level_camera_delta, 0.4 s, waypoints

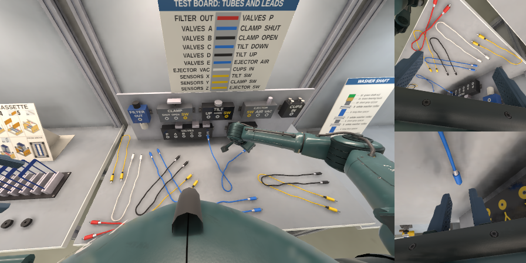R 249 533 429, 47 82 34, -58 0 81, 28. L -448 307 133, 32 92 21, -51 -2 86, 110. Base. Head -3 45. Camera 590, 0 71 71, 100 0 0

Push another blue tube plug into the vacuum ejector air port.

R506542505499500502500 L500500500 E499500
